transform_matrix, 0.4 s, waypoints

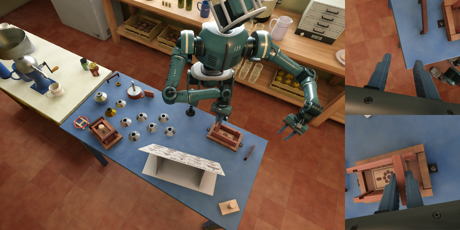R 411 -13 124, 44 -4 -90, -49 -85 -20, 11. L 518 319 175, 22 -32 -92, -82 -57 0, 36. Base. Camera 1003 -294 1152, -53 0 -85, 0 100 0
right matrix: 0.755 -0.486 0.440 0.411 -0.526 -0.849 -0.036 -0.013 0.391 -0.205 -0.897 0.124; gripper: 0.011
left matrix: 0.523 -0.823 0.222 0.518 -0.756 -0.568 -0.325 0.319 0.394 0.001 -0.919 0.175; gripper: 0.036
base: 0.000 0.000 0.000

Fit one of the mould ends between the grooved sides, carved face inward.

right matrix: 0.773 -0.499 0.393 0.413 -0.495 -0.861 -0.119 -0.009 0.398 -0.103 -0.912 0.120; gripper: 0.007
